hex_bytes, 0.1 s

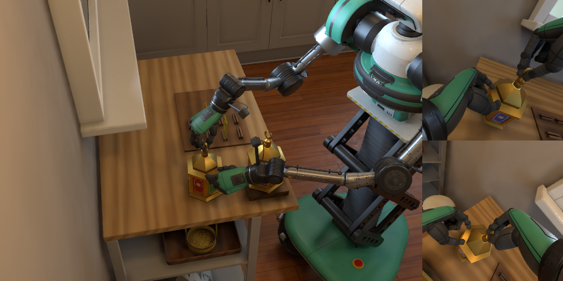R -26 1091 1097, 0 100 -1, -88 0 -47, 0, tips 13 39 124, 23 52 125, 3 54 124, -9 40 58, -21 40 53. L 4 1168 1055, -46 56 68, 83 0 56, 19, tips 15 -23 124, 15 -71 125, 6 -44 75, -10 -40 66, -22 -39 60. Base. Camera 1298, 0 70 72, 100 1 0

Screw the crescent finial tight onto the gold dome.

80180380880A7FF8EFFE88008008008008008008008008007FA80A7F37FE8057F4800800800800800800D04800800800800800800800800800800800800800800800800800800
